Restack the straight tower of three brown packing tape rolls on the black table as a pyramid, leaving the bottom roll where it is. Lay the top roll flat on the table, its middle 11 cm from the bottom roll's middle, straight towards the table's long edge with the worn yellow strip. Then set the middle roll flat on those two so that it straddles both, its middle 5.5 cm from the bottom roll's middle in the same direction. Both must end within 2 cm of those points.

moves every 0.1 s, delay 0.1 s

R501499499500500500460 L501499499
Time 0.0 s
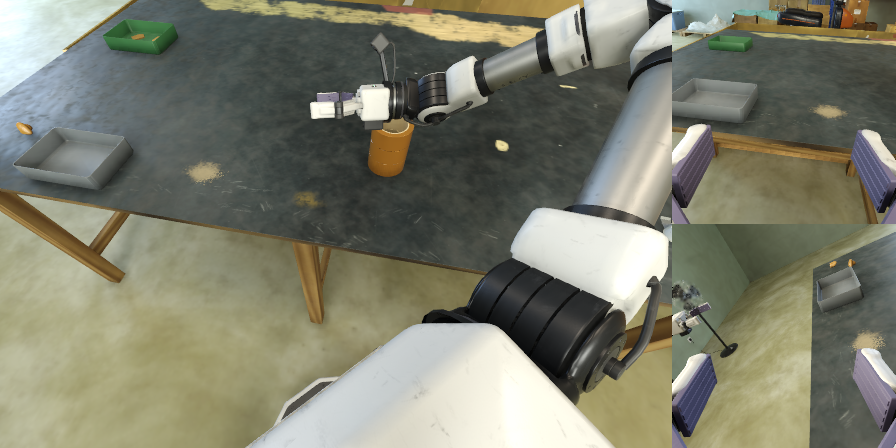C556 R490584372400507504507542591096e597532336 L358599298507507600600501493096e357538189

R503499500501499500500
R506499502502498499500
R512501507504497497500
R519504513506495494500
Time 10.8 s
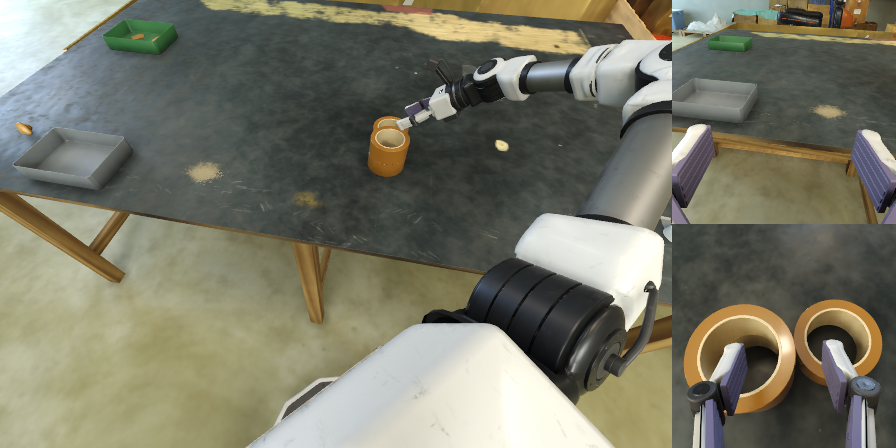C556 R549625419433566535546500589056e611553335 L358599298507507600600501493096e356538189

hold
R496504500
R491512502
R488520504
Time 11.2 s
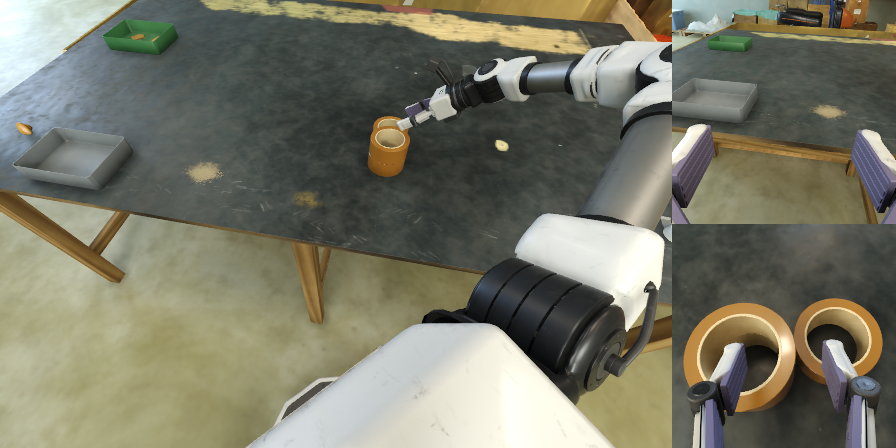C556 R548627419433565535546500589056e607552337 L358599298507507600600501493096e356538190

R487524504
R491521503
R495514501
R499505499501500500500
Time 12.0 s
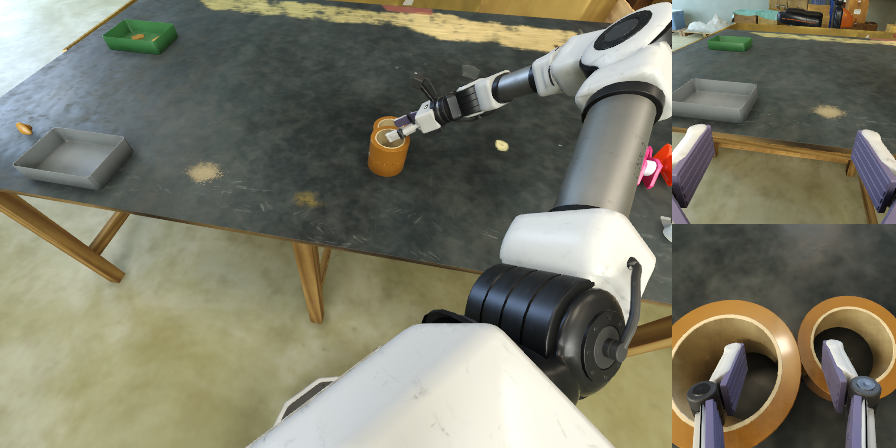C556 R544637421433565535546500589056e598551344 L358599298507507600600501493096e356538189

R500499499500500500460
R500499498500500500464
R501499498
hold
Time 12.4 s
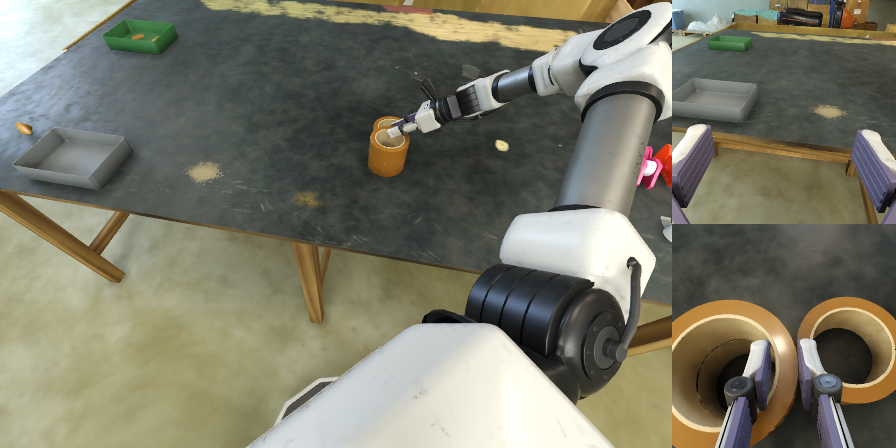C556 R544637422433565535546500589020e597551344 L358599298507507600600501493096e357538189

hold
hold
R501492499
R501487502
R503485512
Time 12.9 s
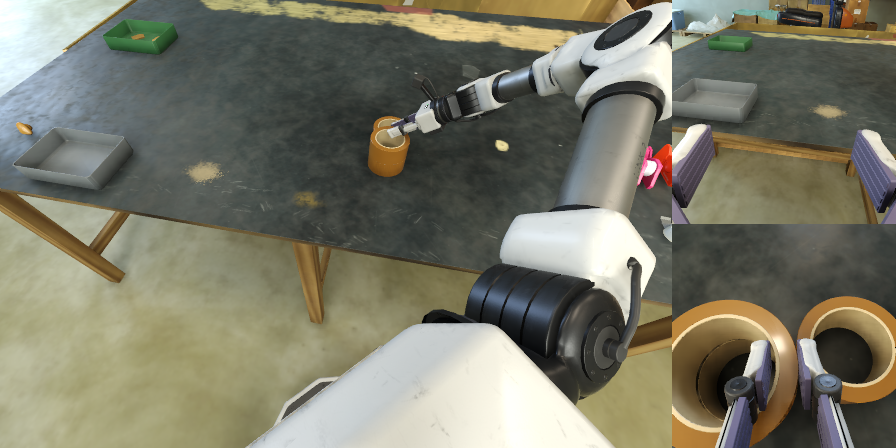C556 R544636421433565535546500589019e598551344 L358599298507507600600501493096e357538189

R505489521
R506495526
R505499526
R504502519
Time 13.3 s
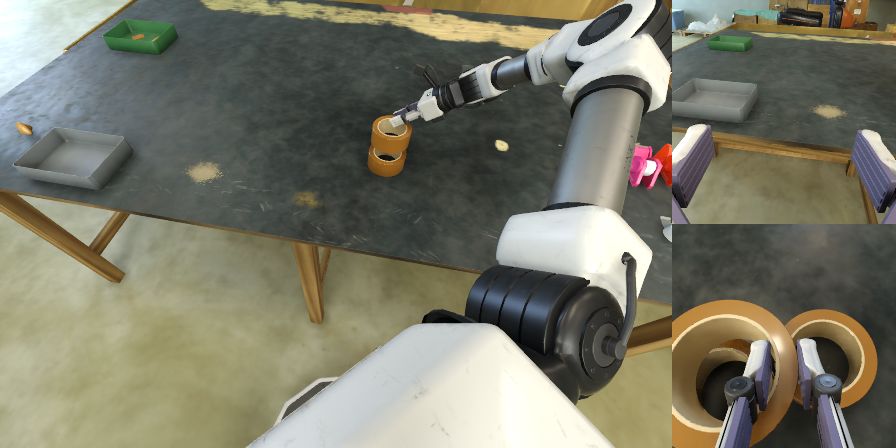C556 R545632429433566534545500589019e592550348 L358599298507507600600501493096e356538189

R503502511
R502501503
hold
hold
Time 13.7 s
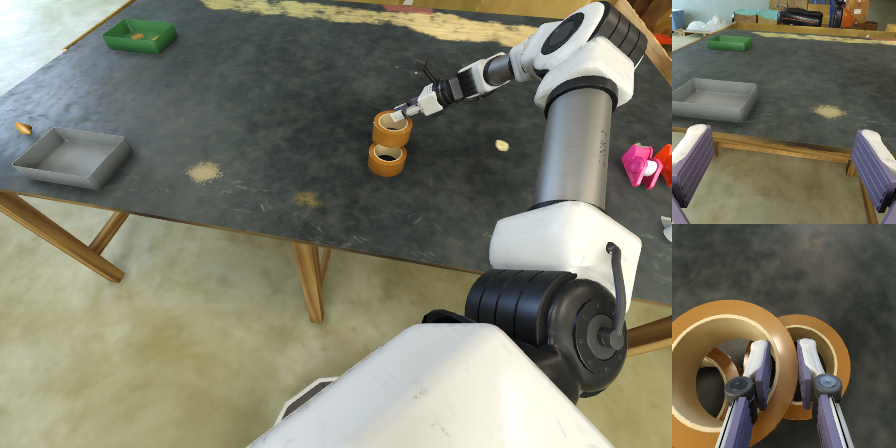C556 R547634435433565535546500589019e586553351 L358599298507507600600501493096e357538188

hold
hold
hold
R500503499
R500506499
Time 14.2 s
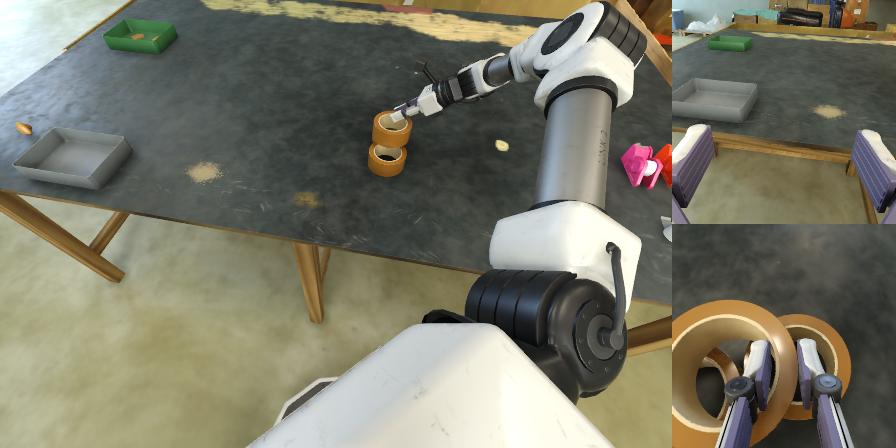C556 R547634435433565535546500589019e586553351 L358599298507507600600501493096e357538189

R500507499
R500505499
hold
hold
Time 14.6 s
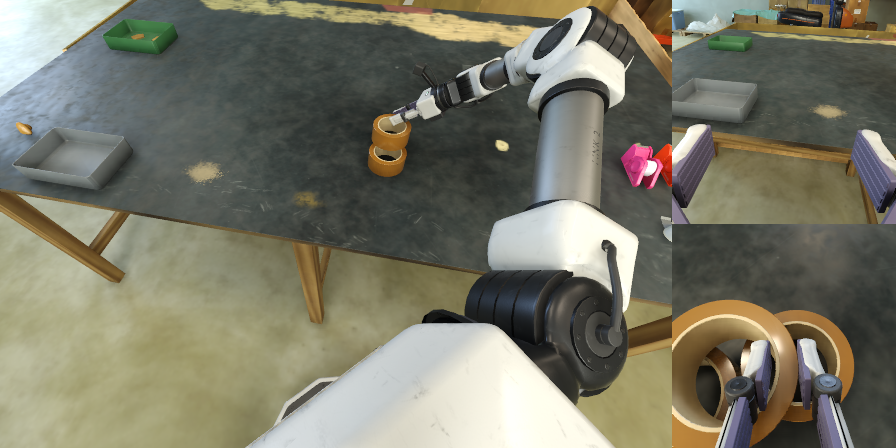C556 R547637435433565535546500589019e584554352 L358599298507507600600501493096e357538189

hold
hold
R501500499499500500521
hold
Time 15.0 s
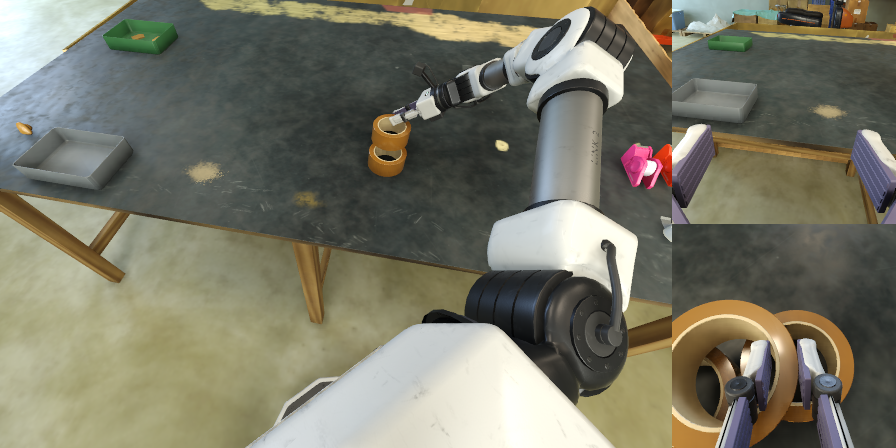C556 R547637435433565535546500589020e584554353 L358599298507507600600501493096e357538189

R500500499500500500500
hold
R500495498500500500515
R502488497
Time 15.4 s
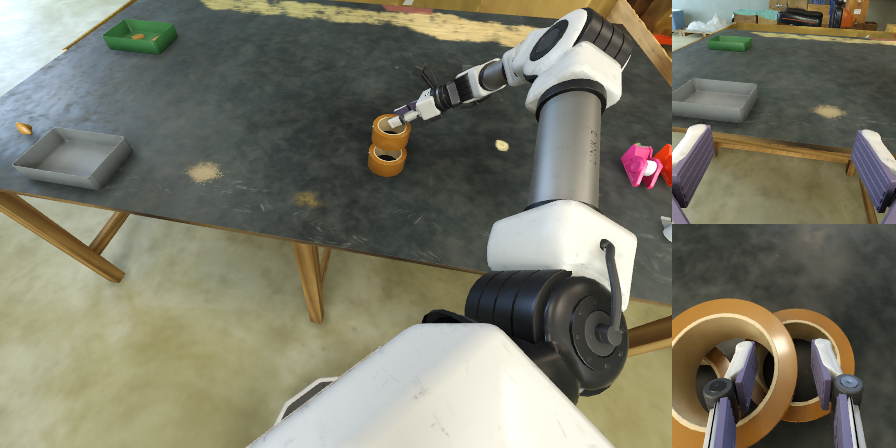C556 R547637435433566534546500589052e584554352 L358599298507507600600501493096e357538189

R506478495
R512466493
R519457490500500500540
R525454487
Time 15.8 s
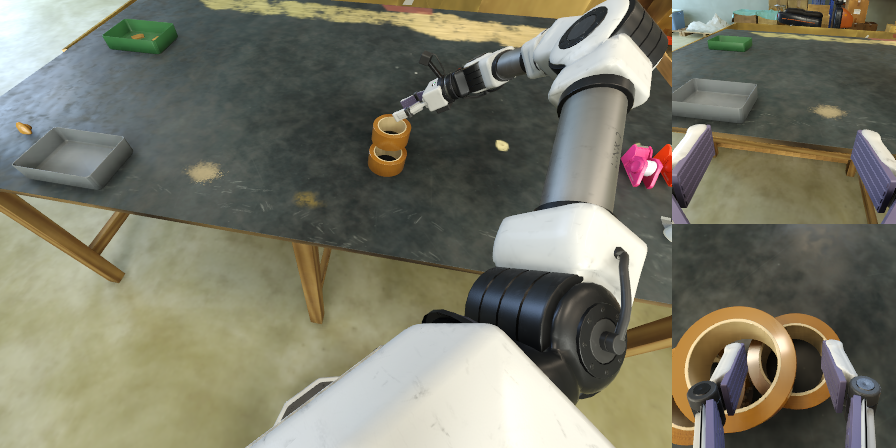C556 R551626433433566535546500589067e593549346 L358599298507507600600501493096e357538189

R528457485
R528463485
R523472487
R516481491
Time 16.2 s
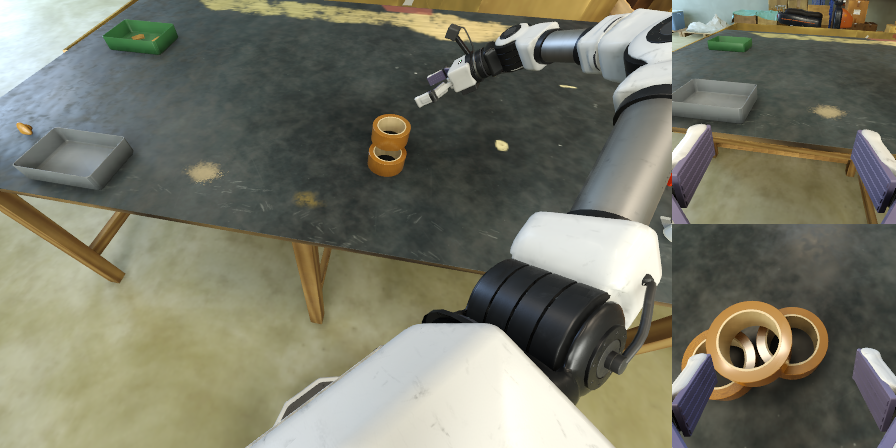C556 R560612429433566535546500589096e605548338 L358599298507507600600501493096e356538189

R508489494
hold
hold
hold
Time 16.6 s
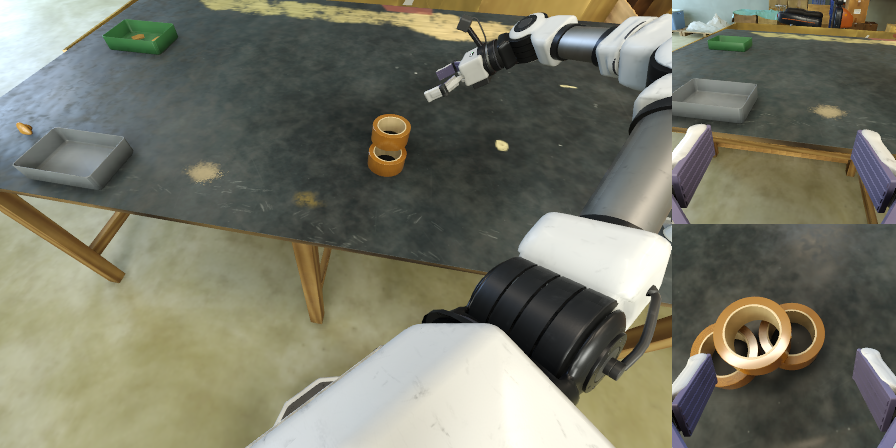C556 R563609427433566534546500589096e611550333 L358599298507507599600501493096e356538189

hold
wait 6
R501498498
hold
hold
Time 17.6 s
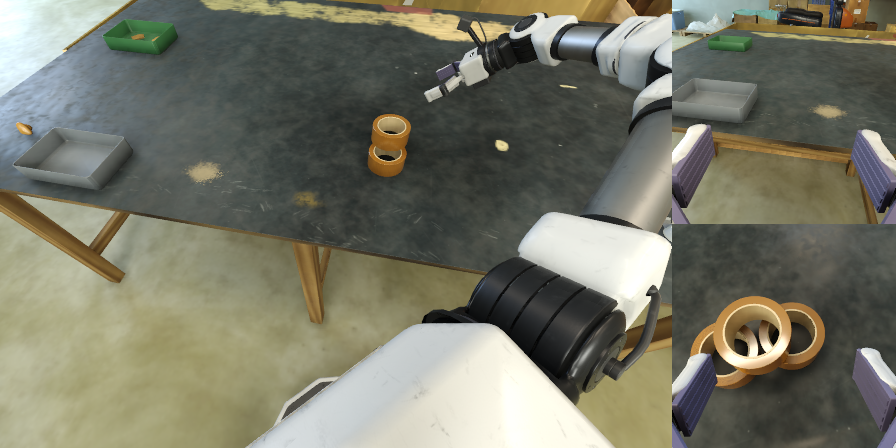C556 R563608427433566534546500589096e611550333 L358599298507507600600501493096e356538189

hold
hold
hold
hold
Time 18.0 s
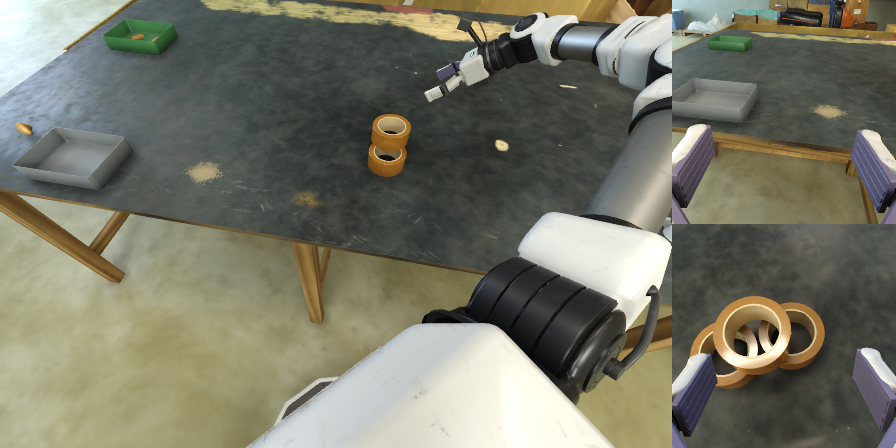C556 R563608427433566534546500589096e611550333 L358599298507507600600501493096e356538189

done
